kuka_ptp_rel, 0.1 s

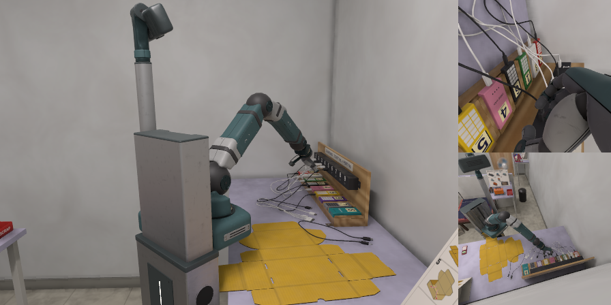R joints -6 44 83 1 -54, 790 58 162, 46 -44 -77, 69 72 0, 17, tips 17 24 106, 17 70 108, 7 43 74. Torso joints 590. Base. Camera -574 -739 580, 68 71 -20, 72 -70 -3

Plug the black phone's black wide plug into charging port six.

PTP_REL {A1 0.44, A2 -0.79, A3 4.25, A4 -2.85, A5 0.32}
GRIP(17.5)
